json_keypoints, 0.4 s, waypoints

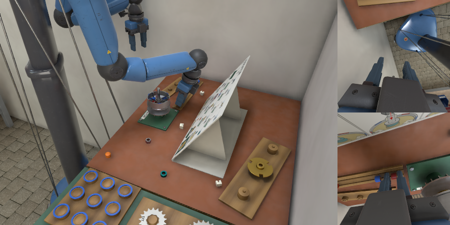R 397 -84 30, -22 17 -96, -64 -77 0, 18. L 251 180 175, 1 0 -100, -86 -50 -1, 49. Base. Camera 170 -992 704, 15 77 -62, 98 -18 1
{"right": {"points": [422.8, -104.6, 145.1, 409.2, -68.8, 29.7, 384.8, -98.5, 29.8]}, "left": {"points": [249.2, 180.0, 295.0, 221.3, 162.5, 174.6, 280.7, 197.1, 175.5]}, "base": [0.0, 0.0, 0.000]}

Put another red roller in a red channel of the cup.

{"right": {"points": [422.8, -105.1, 144.8, 407.4, -71.6, 29.5, 386.8, -96.7, 29.5]}, "left": {"points": [249.0, 180.0, 295.1, 221.1, 162.4, 174.7, 280.5, 197.0, 175.5]}, "base": [0.2, 0.0, 0.000]}
